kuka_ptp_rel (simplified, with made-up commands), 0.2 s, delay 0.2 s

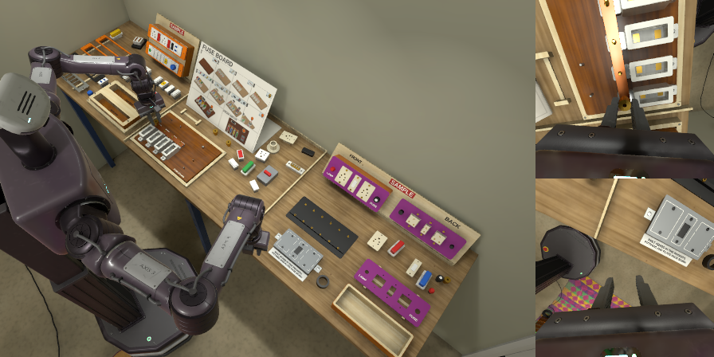R joints 109 68 -121 110 -74 2 85, 423 -337 133, 0 0 -100, 71 -71 0, 37. L joints 61 76 -78 99 -75 -9 -159, 412 408 62, 0 0 -100, -100 1 0, 21. Torso joints 810. Base. Camera 215 -730 1270, 30 44 -85, 83 -56 0

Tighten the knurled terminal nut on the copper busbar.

R: PTP_REL {A1 0.03, A2 0.06, A3 0.01, A4 0.11, A5 -0.03, A6 -0.04, A7 0.05}
L: PTP_REL {A1 -0.06, A2 0.08, A3 0.02, A4 0.09, A5 0.06, A6 0.00, A7 0.00}
L: GRIP(31.6)
